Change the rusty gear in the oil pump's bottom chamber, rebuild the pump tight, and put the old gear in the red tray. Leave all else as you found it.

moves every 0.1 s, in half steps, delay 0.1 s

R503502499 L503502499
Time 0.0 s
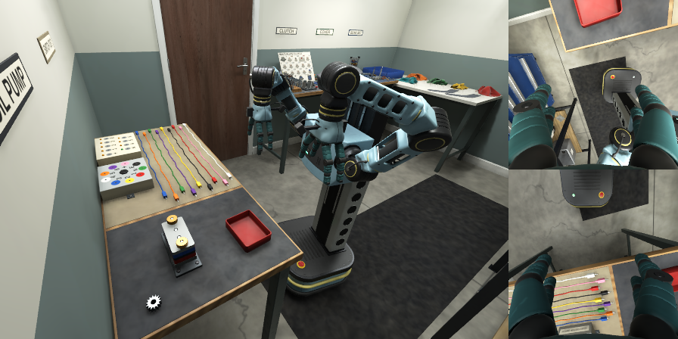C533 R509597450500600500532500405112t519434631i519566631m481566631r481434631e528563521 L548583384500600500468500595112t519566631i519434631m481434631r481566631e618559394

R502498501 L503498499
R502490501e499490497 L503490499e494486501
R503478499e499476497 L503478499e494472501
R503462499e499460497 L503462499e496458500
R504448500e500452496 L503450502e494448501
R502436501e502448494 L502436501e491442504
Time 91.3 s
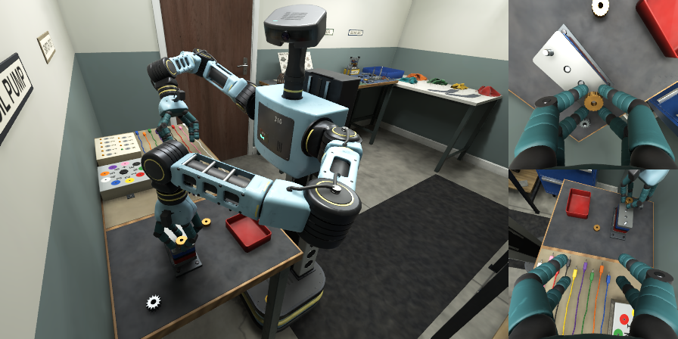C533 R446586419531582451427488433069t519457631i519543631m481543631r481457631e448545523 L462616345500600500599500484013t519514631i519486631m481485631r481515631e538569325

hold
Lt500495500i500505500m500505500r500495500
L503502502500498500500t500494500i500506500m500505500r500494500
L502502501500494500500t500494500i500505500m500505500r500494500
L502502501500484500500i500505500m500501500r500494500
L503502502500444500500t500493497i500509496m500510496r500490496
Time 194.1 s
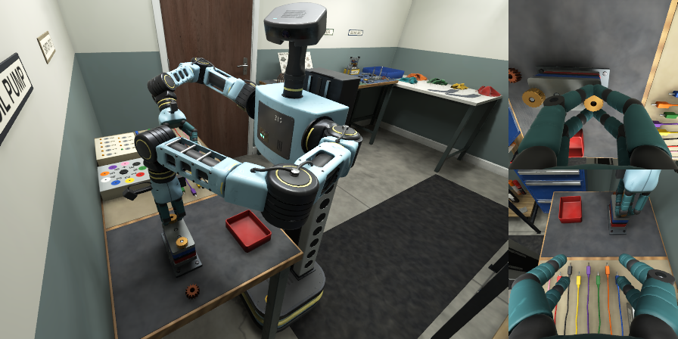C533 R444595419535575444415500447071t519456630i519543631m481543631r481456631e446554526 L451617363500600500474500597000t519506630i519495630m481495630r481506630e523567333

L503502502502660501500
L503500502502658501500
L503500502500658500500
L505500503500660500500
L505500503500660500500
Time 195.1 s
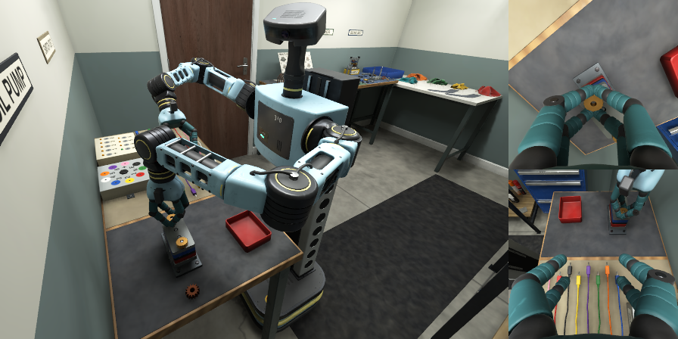C533 R444595419535575444415500447071t519456630i519543631m481543631r481456631e446554526 L450617363500600500598500482000t519506630i519495630m481495630r481506630e523569333

hold
hold
hold
hold
L506500502500494500500t499487493i500521487
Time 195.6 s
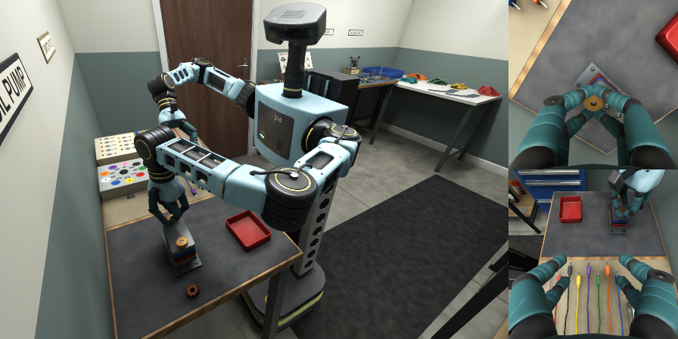C533 R444595419535575444415500447071t519456630i519543631m481543631r481456631e446554526 L450617363500600500595500470000t519506630i519495630m481495630r481506630e523569333

L506500502500480500500t499492496i500515492m500515492r500485492
L506500502500440500500t499501500i500501498m500502498r500498498e490498508
L506500502500396500500t500508501i500491500m500492500r500508500
L504500500500364500500t500508501i500490501m500491500r500509501
L504500500500348500500t500507501i500490501m500491501r500510501
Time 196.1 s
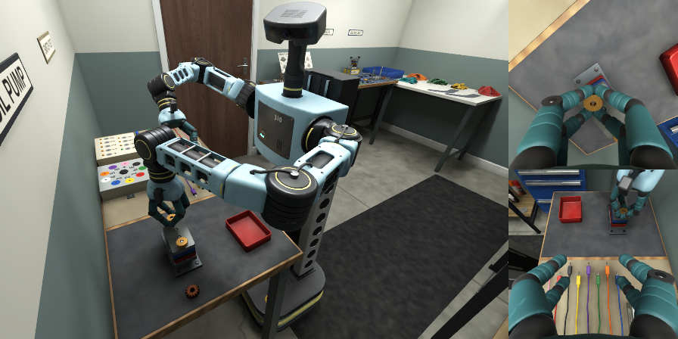C533 R444595419535575444415500447071t519456630i519543631m481543631r481456631e446553526 L451617363500600500599500515006t519512631i519490630m481489631r481510630e523568333

L503502502499342502500i500493501m500494501
L504502500499340502500t500501500i500498500m500498500r500502500
L504502500500338500500
L504500500502338501500m500501500
L504500500500338500500i500501500r500499500e486498510
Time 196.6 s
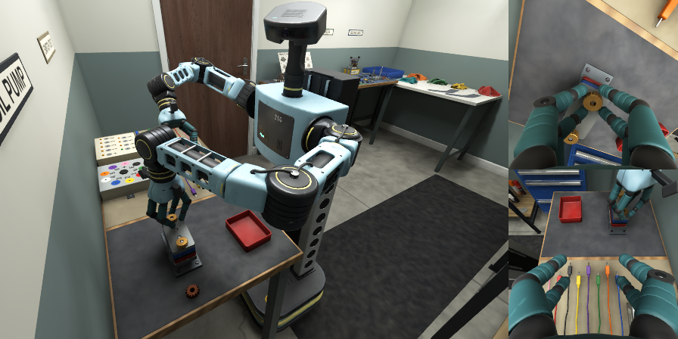C533 R444595419535575444415500447071t519456630i519543631m481543631r481456631e446553526 L451617363500600500532500595014t519515631i519484631m481485631r481515631e523568333

L504502500500340500500
L504502500500340500500
L503502502500340500500
L503500502500338500500
L503500502500338500500
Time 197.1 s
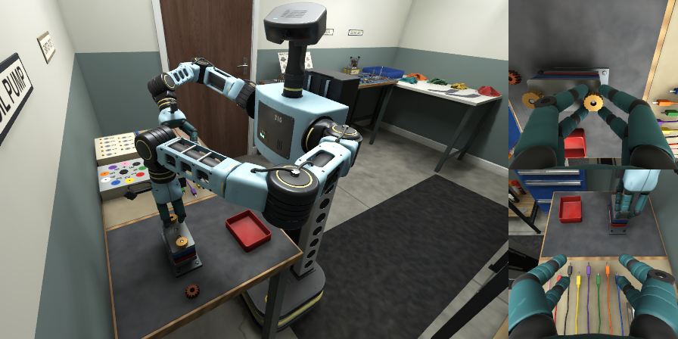C533 R444595419535575444415500447071t519456630i519543631m481543631r481456631e446553526 L451617363500600500422500563013t519515631i519485631m481485631r481515631e523567333

L504500500500338500500
L504500500500340500500
L504502500500340500500
L503502502500340500500e486498510
L502502501500340500500
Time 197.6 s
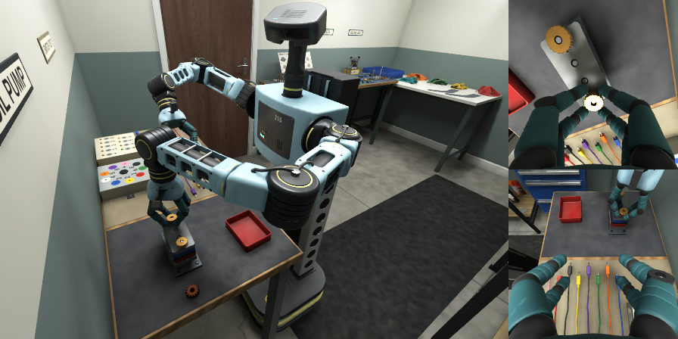C533 R444595419535575444415500447071t519456630i519543631m481543631r481456631e446553526 L451617363500600500405500469013t519515631i519485631m481485631r481515631e523567333

L503500499500340500500
L504500500500338500500
L504500500500338500500
L504502500500338500500
L504502500500340500500
